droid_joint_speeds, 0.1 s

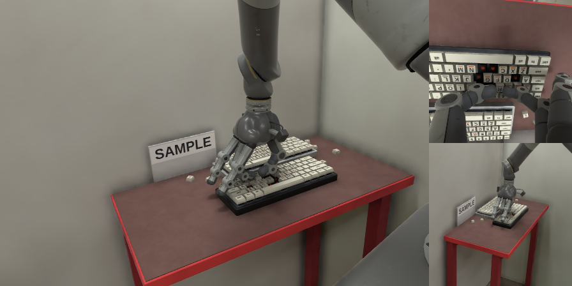R joints 1 44 -29 100 20 53 -139, 582 -196 39, 1 7 -100, 21 97 7, 9, tips 0 -19 158, 30 114 166, 0 14 160, -30 111 167. Torso joints 740. Camera 44 319 443, 75 -55 -38, -61 -79 -8

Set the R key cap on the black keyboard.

[0.01, 0.02, 0.01, -0.01, 0.02, -0.02, 0.00, 0.96, 0.000, -0.010, 0.014, 0.000, -0.019, 0.019, 0.000, 0.016, 0.008, 0.000, 0.000, 0.000, 0.000]
